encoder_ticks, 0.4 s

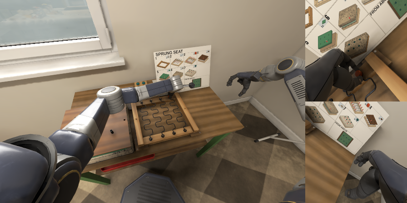R joints 48 80 -68 54 83 -68 -26, 654 -354 171, 0 0 -100, 90 43 0, 72, tips 15 3 125, 23 90 126, 6 91 126, -10 40 66, -21 39 60. L joints 1 71 -82 53 34 -72 73, 651 2 44, 0 1 -100, -97 -25 0, 5, tips 15 -33 124, 15 -62 125, 7 -45 62, -10 -42 56, -22 -42 51. Torso joints 514. Base. Head 11 50. Camera 110 13 611, 63 13 -77, 19 -98 0
2594,2957,1280,2658,2998,1278,1754,72,15,3,125,23,90,126,6,91,126,-10,40,66,-21,39,60,2058,2855,1115,2648,2438,1234,2882,5,15,-33,124,15,-62,125,7,-45,62,-10,-42,56,-22,-42,51,514,0,0,2048,2176,2615

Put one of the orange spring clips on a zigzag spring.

2594,2957,1280,2658,2998,1278,1755,73,15,3,125,23,89,126,6,91,126,-10,40,65,-21,39,60,2059,2858,1120,2650,2441,1230,2879,12,15,-28,124,15,-66,125,7,-45,62,-10,-42,56,-21,-42,51,514,0,0,2048,2175,2615
